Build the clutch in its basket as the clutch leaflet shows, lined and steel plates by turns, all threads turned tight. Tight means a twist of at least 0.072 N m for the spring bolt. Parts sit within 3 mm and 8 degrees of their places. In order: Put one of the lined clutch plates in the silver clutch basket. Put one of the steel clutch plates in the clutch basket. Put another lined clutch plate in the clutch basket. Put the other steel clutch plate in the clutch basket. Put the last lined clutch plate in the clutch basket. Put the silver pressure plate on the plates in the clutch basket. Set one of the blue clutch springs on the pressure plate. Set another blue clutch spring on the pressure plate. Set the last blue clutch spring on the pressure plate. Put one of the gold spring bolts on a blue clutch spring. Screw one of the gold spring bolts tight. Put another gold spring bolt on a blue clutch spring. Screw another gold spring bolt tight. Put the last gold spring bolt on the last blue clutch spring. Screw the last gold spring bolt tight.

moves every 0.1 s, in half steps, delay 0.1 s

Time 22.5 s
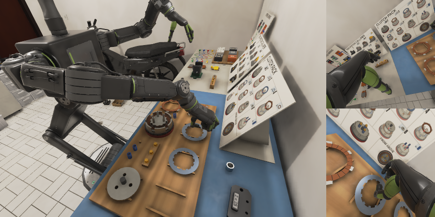C537 R536616365500600500598500481021t517522606i517572608m507543574r490541566l478539560e450539332 L521547465500600500403500524096t515512623i521394624m504394625r487393622l472396602e465539528

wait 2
Rt500504500i500497500
Rt500504499i500496499m500500499
R497498499t500503500i500498500m499500500
Rt501504499i501495499m500500499r500500499l501501499
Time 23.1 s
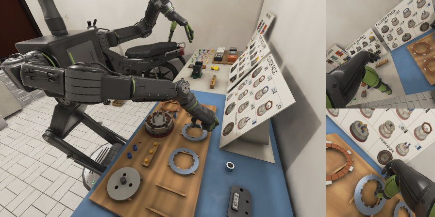C537 R537616365500600500598500481017t517524606i517569607m507543574r490541566l478539560e450539332 L521547465500600500403500524096t515512623i521394624m504394625r487393622l472396602e465539528

Rt501500500i500500501m500500501r500499500l501500500
Rt500502499i500497499m500500499r500500499l500500499
Rt500498501i500502501m500500501r500500501l500500501
Ri500502500
hold
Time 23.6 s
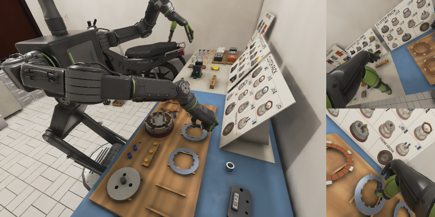C537 R537616365500600500598500481013t517527606i517566607m506543573r490540565l479539559e450539332 L521547465500600500403500523096t515512623i521394624m504394625r487393622l472396602e465539528

hold
R501506497500494500500
R503514498499488498500
R506520498499486498500
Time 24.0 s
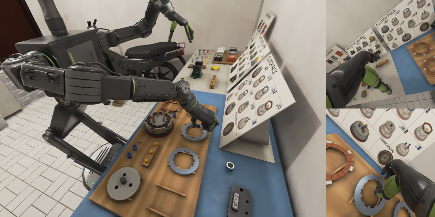C537 R537617365500600500599500483016t517525607i517569607m506543574r490540566l479539560e450540332 L521547465500600500403500523096t515512623i521394624m504394625r487393622l472396602e465539528

R508522497500486500500
R503520498500490500500
R499514498
R497506499
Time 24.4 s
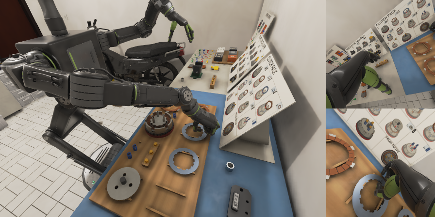C537 R539622365500600499600500492016t517525607i517569607m506543574r490540566l479539560e451544333 L521547465500600500403500523096t515512623i521394624m504394625r487393622l472396602e465539528

R497500499502500499500
hold
hold
Rt500505500i500495501
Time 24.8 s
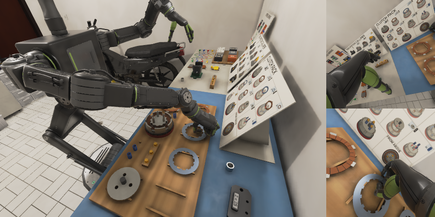C537 R539623365500600500600500493016t517525607i517569607m506543574r490540566l479539560e451544333 L521547465500600500403500524096t515512623i521394624m504394625r487393622l472396602e465539528

hold
Ri500495500
Rt500502500i501494500
Ri501494500
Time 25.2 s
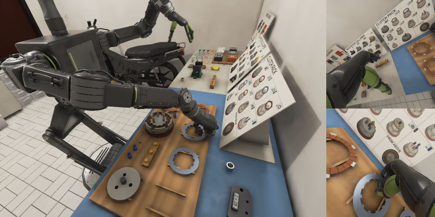C537 R539623365500600500600500493009t517530607i518563608m506543574r490540566l479539560e451544333 L521547465500600500403500523096t515512623i521394624m504394625r487393622l472396602e465539528

Rt500502500i501494500
Rt500501499i500499499
Rt501505497i501494496m500500499r500500498l500500499
Rt501503498i501496497m500500497l500500498
R496496498t500503499i500495499r500500497l500500498
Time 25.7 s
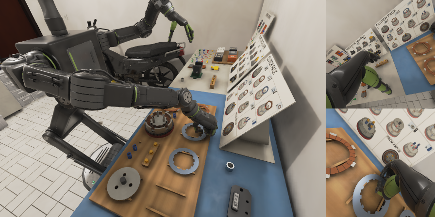C537 R539622365500600500600500493005t518532606i518559608m506543574r490540565l479539559e451544333 L521547465500600500403500523096t515512623i521394624m504394625r487393622l472396602e465539528

R497490499i501495498l500500498
R497476499m500500499
R497462499
R496460498
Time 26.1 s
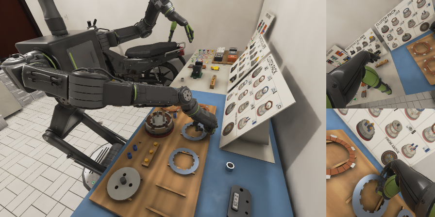C537 R538619365500600500600500493004t518532607i519559608m506543571r491540563l478539557e450543332 L521547465500600500403500523096t515512623i521394624m504394625r487393622l472396602e465539528

R497464499
R497478499
hold
hold
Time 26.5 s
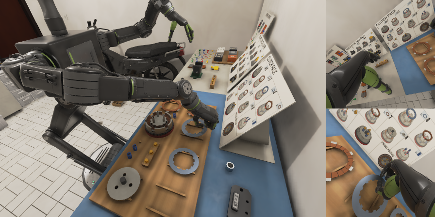C537 R538614365501600500600499493004t518532607i519558607m506543571r491540563l478539557e450539331 L521547465500600500403500524096t515512623i521394624m504394625r487393622l472396602e465539528

hold
R493480500500504500500t500503497i500497499
R486460500500510500500
R474444501500518500500
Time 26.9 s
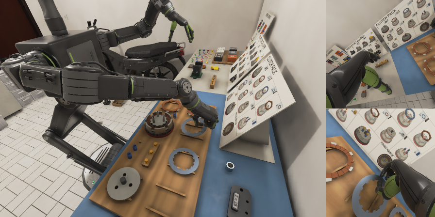C537 R538612365500600500600500490004t518532607i519558607m506543571r491540563l478539557e449539331 L521547465500600500403500523096t515512623i521394624m504394625r487393622l472396602e465539528

R461442500500526500500e490450492
R454440500500534500500
R452446501500538500500
R451464502499538503500
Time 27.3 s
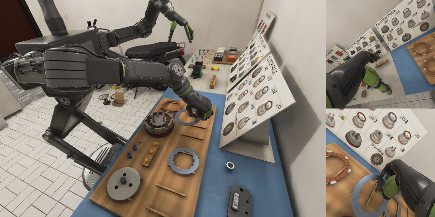C537 R530599365501600499595499470004t518532607i518558607m506543571r491540563l478539557e447528328 L521547465500600500403500523096t515512623i521394624m504394625r487393622l472396602e465539529

R450482500499538503500
R450494500498538501500
R450498500500538500500
R451500502501538502500
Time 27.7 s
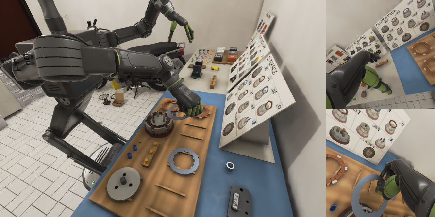C537 R520596365500600498583499445004t518532607i518558607m506543571r491540563l478539557e445522328 L521547465500600500403500523096t515512623i521394624m504394625r487393622l472396602e465539528

R450498500499538503500
R451498502499538503500
R449500503500538500500
R449500503498538501500
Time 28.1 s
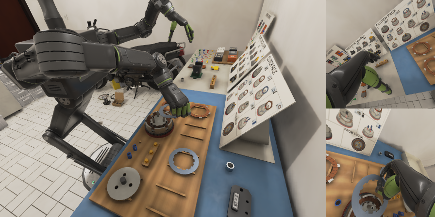C537 R509596365499600498564499423003t518533607i518558607m506543571r491540563l478539557e446521330 L521547465500600500403500524096t515512623i521394624m504394625r487393622l472396602e465539528

R450498500499538503500
R451498499501538502500e505496511
R451500499501536502500e504496509
R450500500499536503500e504498509
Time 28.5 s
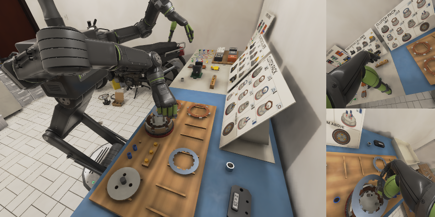C537 R499596365499600498540499408003t518533607i518558607m506543571r491540563l478539557e446520332 L521547465500600500403500523096t515512623i521394624m504394625r487393622l472396602e465539528

R451498502499536503500
R458502502501532502500
R468508500501526502500
R479516497500516500500
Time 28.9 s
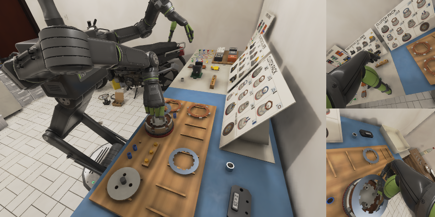C537 R490597366497600499516499401003t518533607i518558607m506543571r491540563l478539557e447520333 L521547465500600500403500523096t515512623i521394624m504394625r487393622l472396602e465539528

R487520499500508500500
R494514499
R497504499
hold
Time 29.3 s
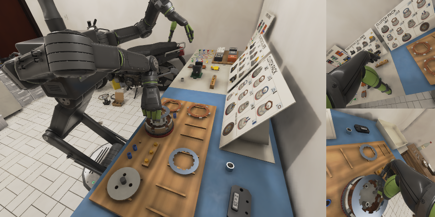C537 R488600366497600498511499401003t518533607i518558607m506543571r491540563l478539557e448522333 L521547465500600500403500524096t515512623i521394624m504394625r487393622l472396602e465539528

hold
R499502498493496500500
R499508498486494500500
R500520500487496499500
R500530500
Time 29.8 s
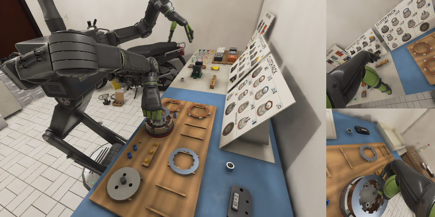C537 R488601366497600493513494401003t518533607i518558607m506543571r491540563l478539557e449522336 L521547465500600500403500524096t515512623i521394624m504394625r487393622l472396602e465539528

R497530499
R498522497
R498518497
R497516499
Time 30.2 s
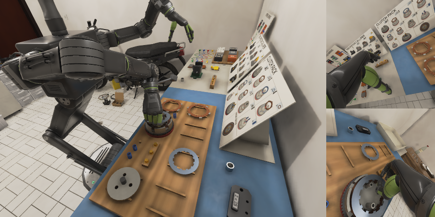C537 R488608366498600491513491401003t518533607i518558607m506543571r491540563l478539557e451526338 L521547465500600500403500523096t515512623i521394624m504394625r487393622l472396602e465539528

R497512499
R497508499
R497506499
R499504498
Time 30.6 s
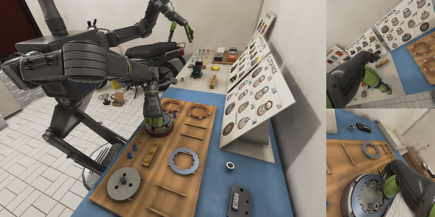C537 R488611366498600491513491401003t518533607i518558607m506543571r491540563l478539557e452528338 L521547465500600500403500524096t515512623i521394624m504394625r487393622l472396602e465539528

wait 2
R497498499
hold
Rt500501499i501496499
Rt500500498i500500499m500500501r499500501
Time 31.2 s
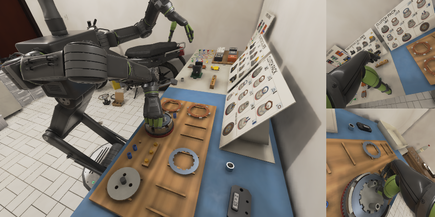C537 R488612366498600491513491401003t518533607i518558607m506543571r491540563l478539557e452529338 L521547465500600500403500523096t515512623i521394624m504394625r487393622l472396602e465539528

Rt499496499i499506500m500500502r500500502l501500502
Rt499493501i498510501m500500502r500500502l500500502
Rt499493502i499509501m500500502r500500502l500500502
Rt499495501l500500501
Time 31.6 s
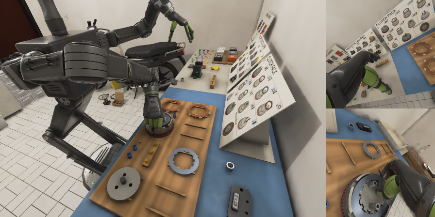C537 R488612366498600491514491401010t517529606i518563608m506543573r490540565l479539559e452529338 L521547465500600500403500523096t515512623i521394624m504394625r487393622l472396602e465539528

Rt500499499i500503500
Ri500501500
hold
R497490499
R497482499
